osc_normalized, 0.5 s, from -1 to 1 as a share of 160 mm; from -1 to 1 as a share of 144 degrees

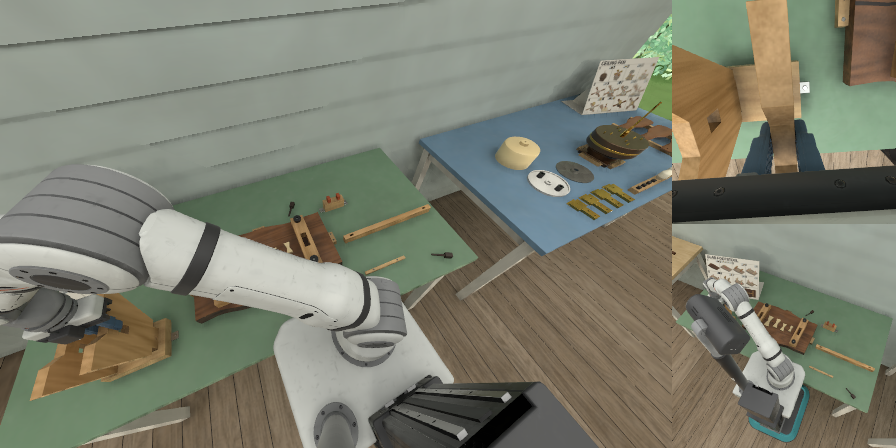R 338 547 197, 1 1 -100, -6 -100 -1, 20. Base. Camera -11 117 777, 52 -27 -81, -46 -89 0

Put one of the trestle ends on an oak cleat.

[0.223, -0.439, 0.385, 0.000, 0.000, 0.000, 0.98, 0.000, 0.000, 0.000]
